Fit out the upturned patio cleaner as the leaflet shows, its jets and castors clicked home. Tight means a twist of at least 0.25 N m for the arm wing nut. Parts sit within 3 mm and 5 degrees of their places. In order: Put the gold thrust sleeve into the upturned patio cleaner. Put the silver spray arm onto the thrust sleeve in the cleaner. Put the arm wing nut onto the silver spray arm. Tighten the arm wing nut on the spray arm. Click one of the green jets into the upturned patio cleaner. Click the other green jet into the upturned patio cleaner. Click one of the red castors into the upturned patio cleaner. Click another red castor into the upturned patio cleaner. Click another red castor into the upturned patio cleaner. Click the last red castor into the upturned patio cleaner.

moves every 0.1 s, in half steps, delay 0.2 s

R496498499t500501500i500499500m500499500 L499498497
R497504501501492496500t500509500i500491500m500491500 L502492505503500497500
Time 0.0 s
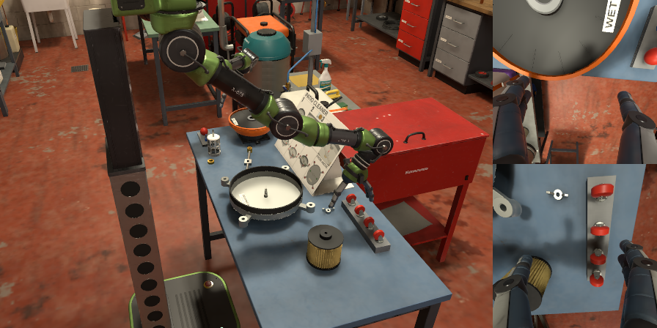C533 R588742560500600500596500529126t500425646i512574647m488574647e525656550 L482742759500600500404500471126t500575645i512426647m488426647e453669692

R497516507502482490500t500512500i500488500m500488500 L510482519509502493500
R493528517503466482500t500511500i500489500m500489500 L515468538517502490500
R489534528501452477500t500510499i500490499m500490499 L519454555526504484500
R473532541496434473500t500511500i500489500m500489500 L516442573531502482500
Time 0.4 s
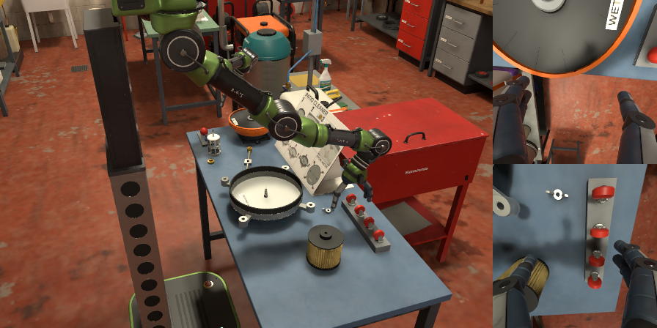C533 R588744561502600500594498534112t500435646i512564647m488564647e523658551 L483741761502600502404502471126t500575645i512426647m488426647e453669692

R455522553490420472500t500511500i500489500m500489500 L511434586533502481500
R431508565486410477500t500512500i500488500m500488500 L492446585528498485500
R413488573483404484500t500511500i500489500m500489500 L470472570515494491500
R395474578484402491500t500511500i500489500m500489500 L455500538501492498500
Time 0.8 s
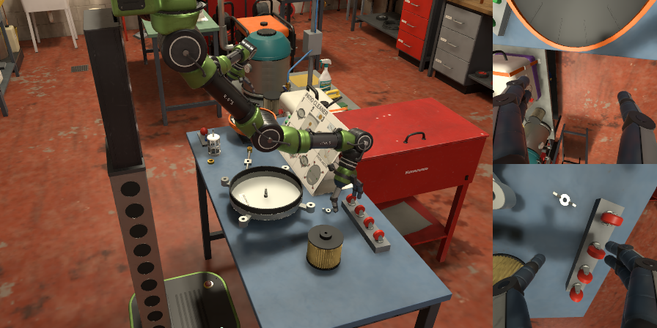C533 R584749567516599502575487565087t500447646i512551647m488551647e510669553 L486733773511598518405516474126t500575645i512426647m488426647e452669693

R384462580487400499500t500511500i500488500m500488500 L457522504491492505500
R376458584491398505500t500512500i500488500m500488500 L466528482486494507500
R371458584494398510500t500501500i500499500m500499500 L477526471486496507500
R369460585495398513500t500509498i500493499m500493499 L484518474
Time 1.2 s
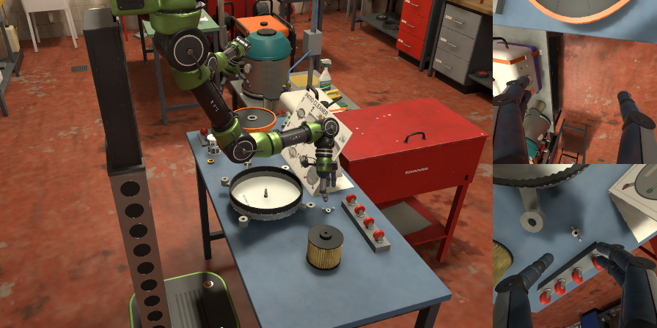C533 R568745581519598504529491595060t500461646i512538647m488538647e489681555 L480733779511597519406517470126t500575645i512426647m488426647e450667697

R367464589494400515500t500504500i500496500m500496500 L492510484
R368468593494404515500t500510498i500492499m500492499 L495504491497500501500
R367474595493408512500t500519495i500485497m500485497
R366480597494414510500t500505499i500496499m500496499
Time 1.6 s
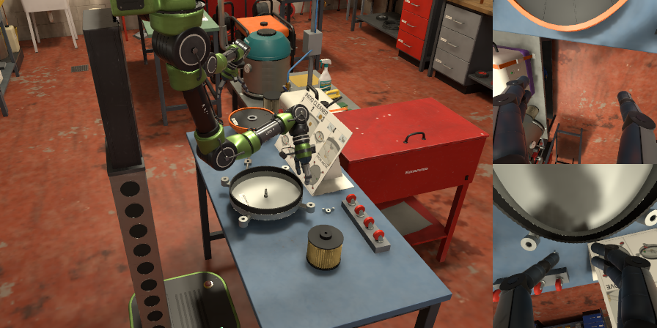C533 R548739595509599508475494597046t500468645i512531647m488531647e473686552 L478736776509599515406513468126t500575645i512426647m488426647e450667697

R366488597493418508500t500495502i500503501m500503501
R364494596493426506500t500489503
R364500596493432506500
R361504593494440504500
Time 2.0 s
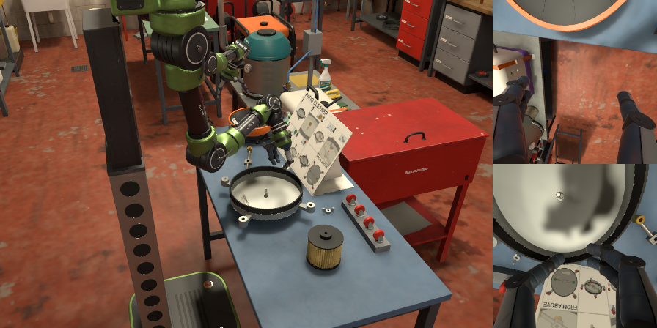C533 R526736611500600505433496574036t500474645i512527646m488527646e465687550 L478736776508599514406512468126t500575645i512426647m488426647e450666697

R358508589497446503500
R357512582497452501500
R359514577500458500500
R366514565500464500500
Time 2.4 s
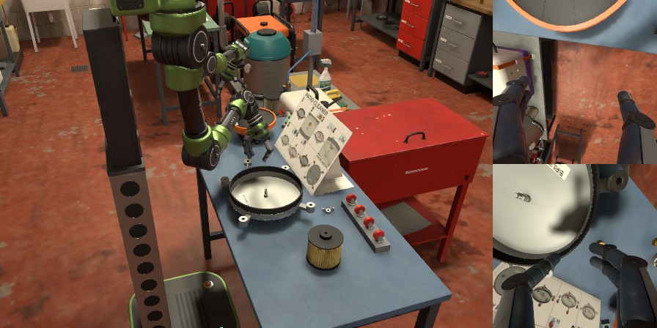C533 R504736626498600501412498548043t500469645i512529647m488530647e461687552 L478736776508599514406512468126t500575645i512426647m488426647e450666697

R376514556500470500500
R391512545501476498500
R407512534501482498500
R421510524501486498500
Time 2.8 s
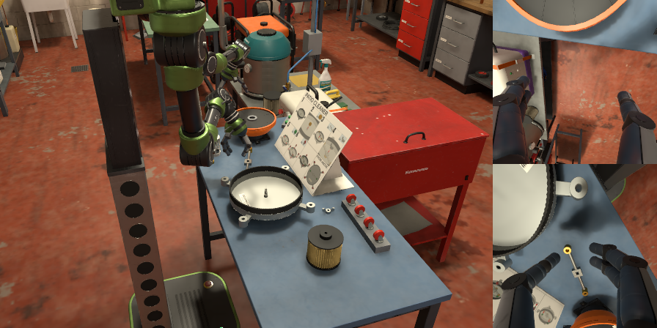C533 R484738636499600500404499529043t500469645i512530647m488530647e457687555 L478736776508599514406512468126t500575645i512426647m488426647e450666697

R435508517500488500500
R454504512
R474502507502496501500
hold
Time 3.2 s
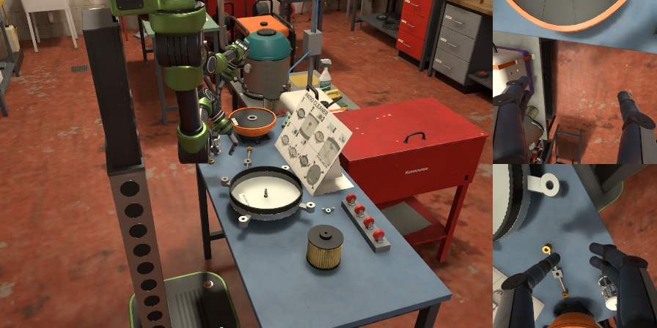C533 R471740641500600500402500521043t500469645i512530647m488530647e455686558 L478736776508599514406512468126t500575645i512426647m488426647e450666697

hold
hold
hold
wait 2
R498498495 L498496495
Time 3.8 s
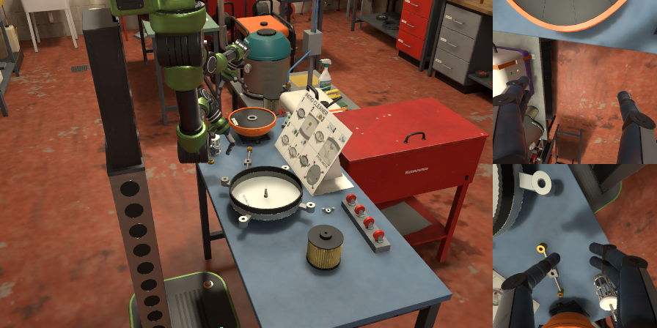C533 R469741642500600500402500520043t500469645i512530647m488530647e454686558 L478736776508599514406512468126t500575645i512426647m488426647e450666697

hold
L498496495
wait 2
B500501502
B501507513
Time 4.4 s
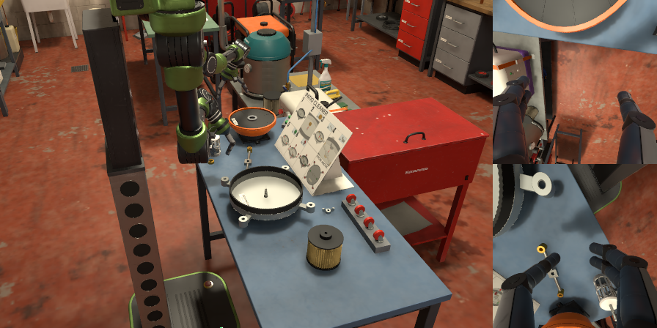C533 R469740641500600500402500520043t500469645i512530647m488530647e454686558 L478736776508599514406512468126t500575645i512426647m488426647e450667697

B503518529
B504526543
B503529547
B503524539
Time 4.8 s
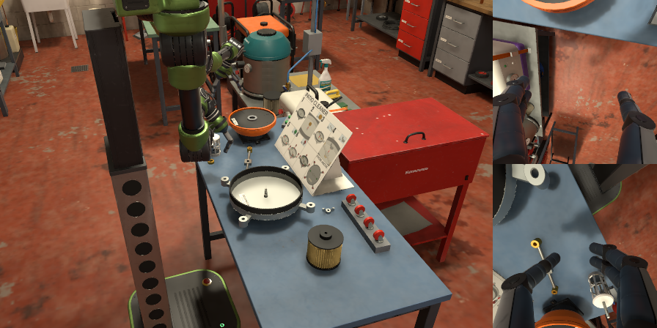C533 R466740647500600501401499515043t500469645i512530647m488530647e455686563 L467735782507599515408512463126t500575645i512426647m488426647e445666701

L496498500500500500500 B502513521
L501490487
R507496476
hold
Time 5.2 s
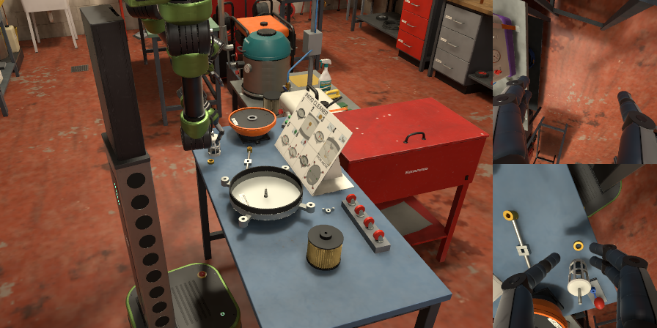C533 R457741663500600499400500505043t500469645i512530647m488530647e455686576 L445738797507599514412512455126t500575645i512426647m488426647e431667713

hold
hold
hold
hold
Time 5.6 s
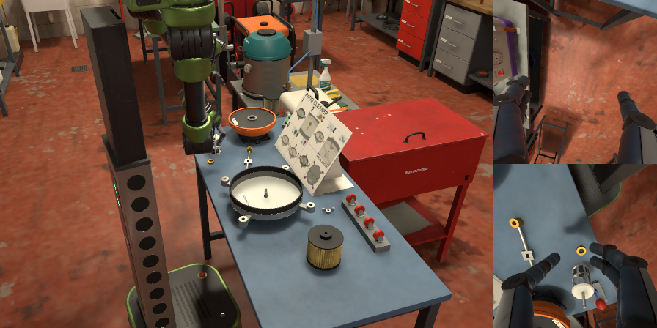C533 R459740658500600501400499506043t500469645i512530647m488530647e455686575 L448735792506599516411512455126t500575645i512426647m488426647e431667712

hold
hold
hold
hold
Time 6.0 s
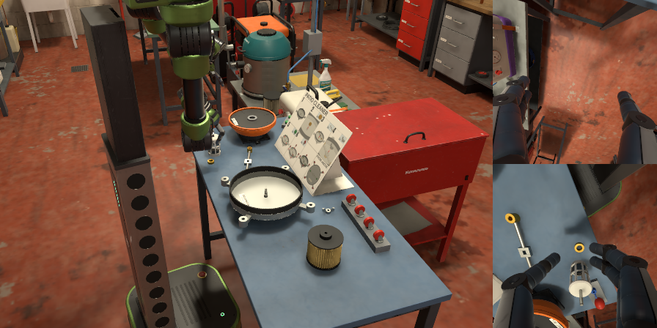C533 R457740661500600500400500506043t500469645i512530647m488530647e455686576 L447736795506599515412512455126t500575645i512426647m488426647e431667712

hold
hold
R497504512
R499512522
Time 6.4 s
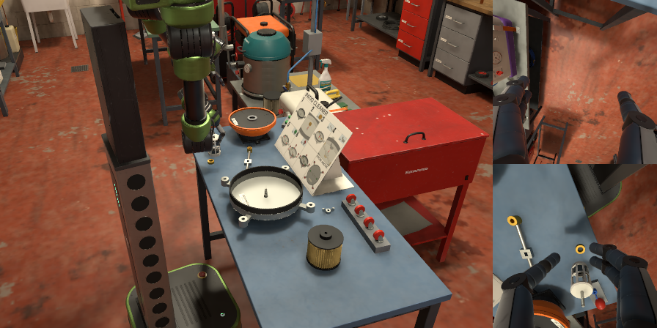C533 R458740660500600500400500506043t500469645i512530647m488530647e455686575 L447736794506599515411512455126t500575645i512426647m488426647e431667712

R500530535501500503500
R501548542
R501562547
R499566546501500503500 L499498497
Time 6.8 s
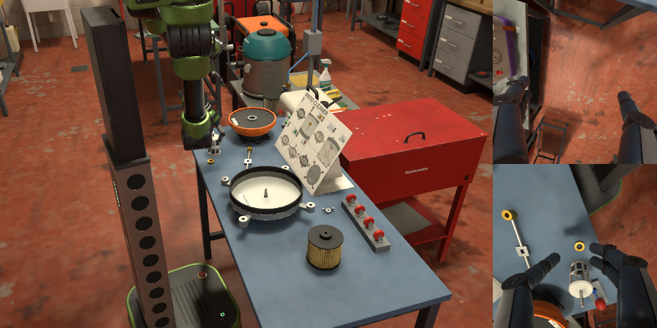C533 R458743664499600500400499506043t500469645i512530647m488530647e455686578 L447736794506599515411512455126t500575645i512426647m488426647e431667712

R498562538
R497556529501500503500
R499546518
R499536509
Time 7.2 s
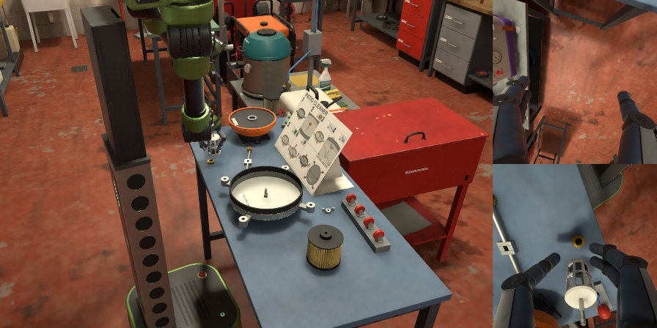C533 R458754671498600500400498506043t500469645i512530647m488530647e454683587 L447736794506599515411512455126t500575645i512426647m488426647e431667712

R500520504
hold
R498502499
hold
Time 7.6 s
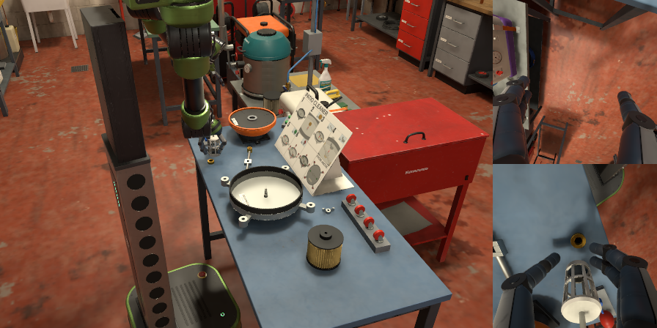C533 R458759673497600500400497506043t500469645i512530647m488530647e454681591 L447736794506599515411512455126t500575645i512426647m488426647e431667712

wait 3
R497510494
R493524492
R489536487
R487540486
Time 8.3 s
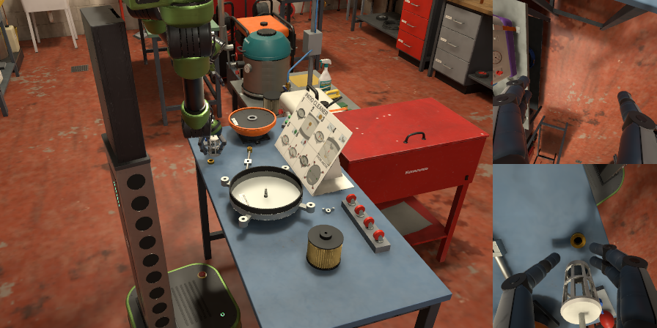C533 R458760674497600500400497506043t500469645i512530647m488530647e453681591 L447736794506599515411512455126t500575645i512426647m488426647e431667712

R489536487
R490528489
R493518492
hold
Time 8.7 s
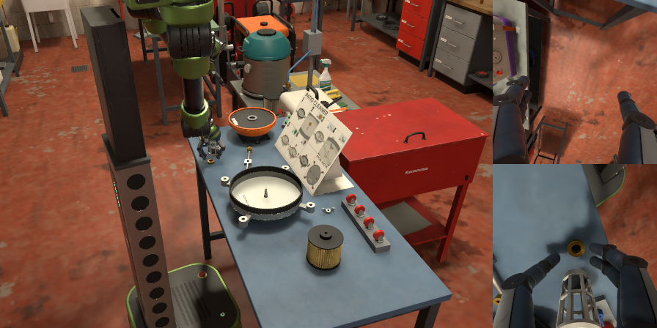C533 R456766672497600500400497506043t500469645i512530647m488530647e453681592 L447736794506599515411512455126t500575645i512426647m488426647e431667712

hold
hold
hold
R499502497
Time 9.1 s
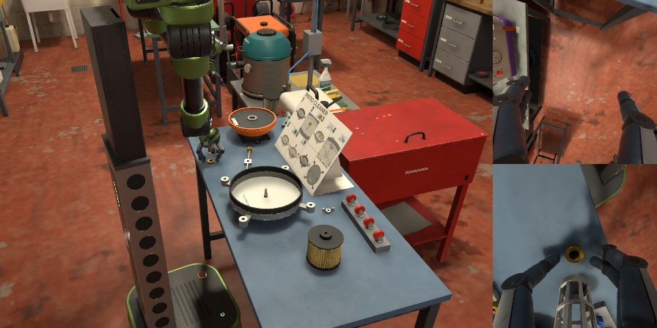C533 R455768671497600500400497506043t500469645i512530647m488530647e452681592 L447736794506599515411512455126t500575645i512426647m488426647e431667712

R499506497500498500500
R499508497
R500508496
R500508496
R499506497
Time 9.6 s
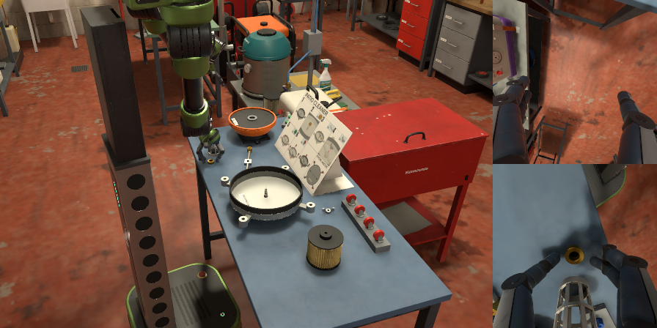C533 R455769671497600500400497505043t500469645i512530647m488530647e452681593 L447736794506599515411512455126t500575645i512426647m488426647e431667712

R499506497
R499498497
hold
hold
hold
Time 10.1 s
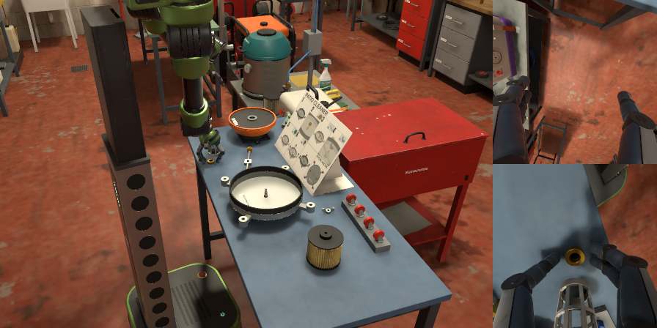C533 R455770671497600500400497505043t500469645i512530647m488530647e452680593 L447736794506599515411512455126t500575645i512426647m488426647e431667712

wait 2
R498498499502502501500t500503500i500496500m500496500
Rt500505500i500495500m500495500
Ri500495500m500495500
Rt500504500i500495500m500495500
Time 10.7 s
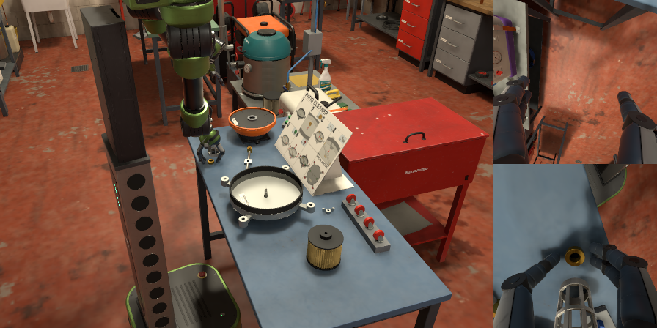C533 R455770671497600500400497505043t500469645i512529647m488529647e452681593 L447736794506599515411512455126t500575645i512426647m488426647e431667712

Rt500504500i500495500m500495500
R501500498t500504500i500495500m500495500
Rt500504500i500495500m500495500
Rt500504500i500495500m500495500
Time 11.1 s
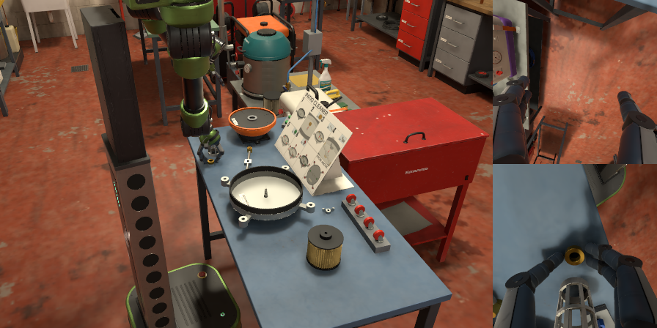C533 R455770671497600500400497506031t500475645i512523647m488523647e453681593 L447736794506599515411512455126t500575645i512426647m488426647e431667712

Rt500504500i500495500m500495500
Rt500499500i500499500m500499500
Rt500506498i500496498m500495498
Rt500512495i500491496m500491496
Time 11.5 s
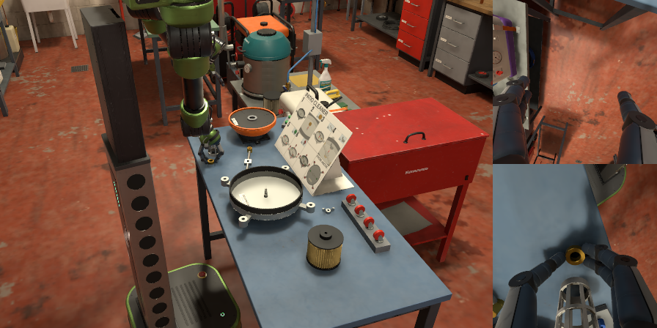C533 R456770671497600500400497506023t500478645i512518647m488519647e453680593 L447736794506599515411512455126t500575645i512426647m488426647e431667712

Rt500517493i500488495m500488495
Rt500515494i500489496
R500486496m500488496
R502466492
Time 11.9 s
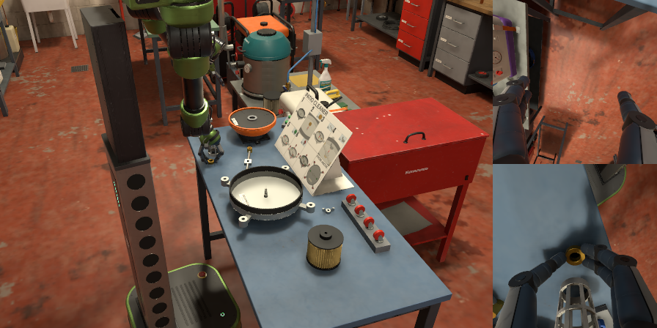C533 R456770671497600500400497506021t500480644i512517646m488518646e453680593 L447736794506599515411512455126t500575645i512426647m488426647e431667712

R512442479
R526422460
R542412439
R556412419
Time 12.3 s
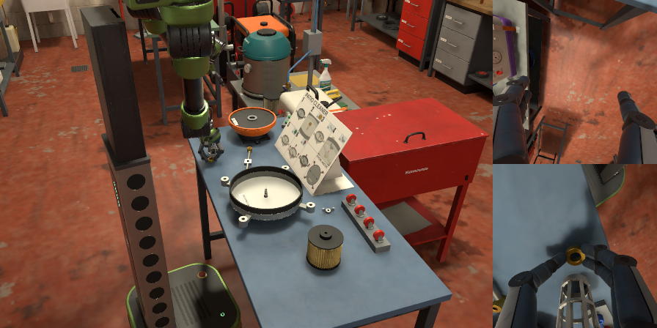C533 R456766671497600501400497506020t500480644i512517646m488518646e453682590 L447736794506599515411512455126t500575645i512426647m488426647e431667712

R567418405
R572426396
R576434389
R579440389
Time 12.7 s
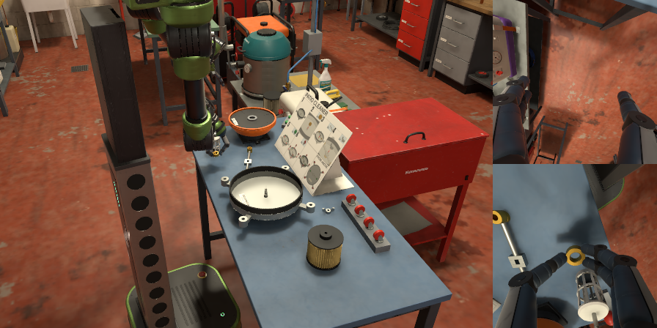C533 R464753660497600501400496506020t500480644i512517646m488518646e457686575 L447736794506599515411512455126t500575645i512426647m488426647e431667712

R581448385
R581454385
R582460383
R583464382
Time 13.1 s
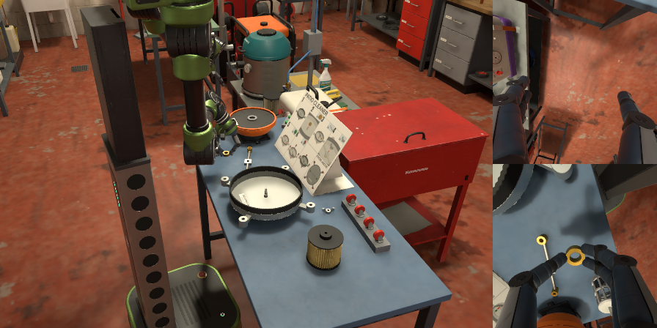C533 R477743643496600501400496506020t500480644i512517646m488518646e459688557 L447736794506599515411512455126t500575645i512426647m488426647e431667712

R583470382
R584474380
R584482380
R584490380
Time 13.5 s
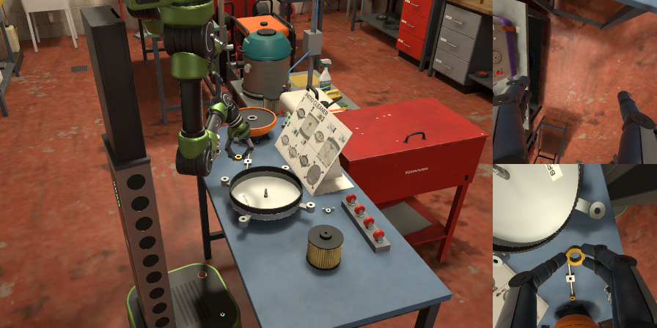C533 R490737625496600501400496506020t500480644i512517646m488518646e456687541 L447736794506599515411512455126t500575645i512426647m488426647e431667712

R582502383
R577516392
R566528407
R552542426
